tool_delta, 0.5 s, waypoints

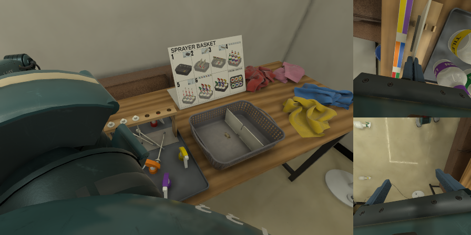R 458 261 -107, 0 100 0, -64 0 77, 110. L -510 469 505, 0 100 0, 41 0 -91, 2. Base. Head 50 45. Camera 1381, 0 71 71, 100 0 0

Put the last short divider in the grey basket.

R500500500 L600531432500500500498 B500500500
